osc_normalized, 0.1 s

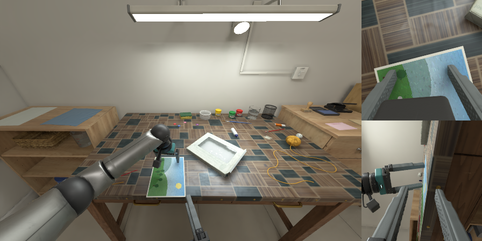R 328 -24 11, 96 27 0, 0 0 -100, 42. L 523 65 15, 34 -5 -94, -14 -99 0, 80. Camera 100 1 481, 87 1 -50, 1 -100 0

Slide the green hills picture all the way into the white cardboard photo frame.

[0.000, 0.000, 0.000, 0.000, 0.000, 0.000, -0.04, -0.048, -0.060, 0.006, -0.011, 0.004, 0.069, -1.00]
